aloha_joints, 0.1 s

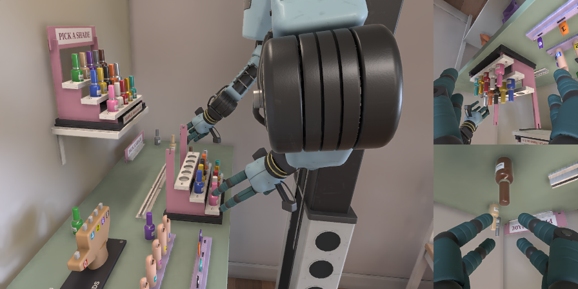R joints -26 53 -40 108 -33 -63 25, 289 -363 111, 57 -41 -71, 59 81 0, 29, tips 19 -23 131, 19 23 131, -19 22 131, -19 -22 131. L joints -2 56 -102 122 -54 -48 -15, 93 76 153, 42 -49 -77, 76 65 0, 112, tips 19 66 131, 19 -66 131, -19 -66 131, -19 66 131. Torso joints 932. Base. Camera 127 686 511, 5 -93 -37, -100 -8 6
[-0.028, 0.977, -1.773, 2.132, -0.948, -0.846, -0.259, 1.00, 0.019, 0.066, 0.131, 0.019, -0.066, 0.131, -0.019, -0.066, 0.131, -0.019, 0.066, 0.131, -0.457, 0.918, -0.704, 1.889, -0.583, -1.099, 0.435, 0.26, 0.019, -0.023, 0.131, 0.019, 0.023, 0.131, -0.019, 0.022, 0.131, -0.019, -0.022, 0.131, 0.932, 0.000, 0.000, 0.000]

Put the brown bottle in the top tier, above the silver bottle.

[-0.028, 0.977, -1.773, 2.132, -0.948, -0.846, -0.258, 1.00, 0.019, 0.066, 0.131, 0.019, -0.066, 0.131, -0.019, -0.066, 0.131, -0.019, 0.066, 0.131, -0.440, 0.893, -0.713, 1.835, -0.606, -1.071, 0.445, 0.27, 0.019, -0.024, 0.131, 0.019, 0.023, 0.131, -0.019, 0.022, 0.131, -0.019, -0.021, 0.131, 0.932, 0.000, 0.000, 0.000]
